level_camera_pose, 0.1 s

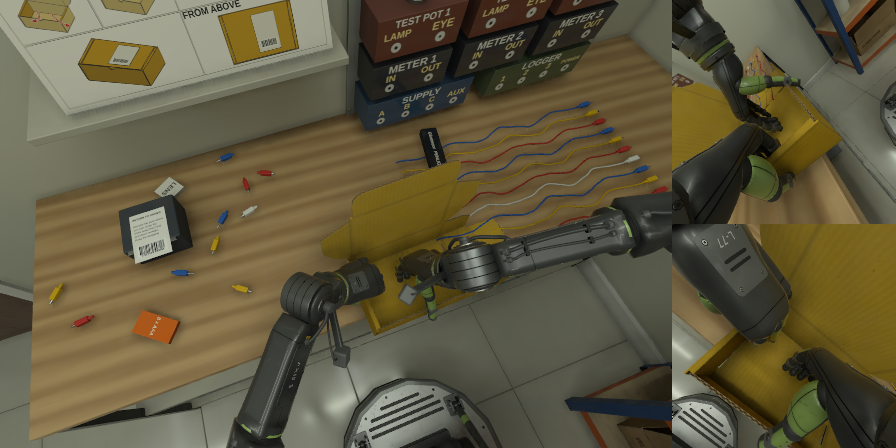R 155 706 175, 8 94 -34, -43 34 84, 91, tips 15 -12 123, 20 94 125, 3 94 124, -12 93 121, -28 93 108. L 41 709 180, -6 98 18, -93 1 -36, 6, tips 15 -35 124, 21 -55 126, 4 -56 125, -13 -57 121, -33 -55 110. Base. Camera 1539, -1 90 43, 100 1 0
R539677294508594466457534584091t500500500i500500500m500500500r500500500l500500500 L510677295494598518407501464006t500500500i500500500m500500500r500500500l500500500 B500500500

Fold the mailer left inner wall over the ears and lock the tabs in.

R539680293510592463458538582076t499508501i501502500m500504501l500501500 L510678295494598518407501464008t500502500i500498499m500498500r500497500l500498500
